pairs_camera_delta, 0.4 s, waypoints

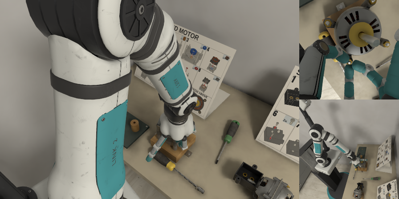R 85 123 837, 5 50 86, 87 41 -29, 11, tips 0 -13 133, 112 -36 130, 8 11 133, -8 11 133, -112 -36 130. Base. Camera 817, -6 -69 -73

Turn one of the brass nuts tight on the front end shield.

position x=+0 y=+0 z=-1 rotation rx=-0.1 ry=-1.0 rz=-1.7 grip=-11 thumb thumb_x=+0 thumb_y=+7 thumb_z=-2 index index_x=-2 index_y=+1 index_z=+2 middle middle_x=-4 middle_y=-5 middle_z=-3 ring ring_x=+4 ring_y=-5 ring_z=-3 little little_x=+1 little_y=+0 little_z=+1 | base forward=+0 left=+0 turn_left=+0.0
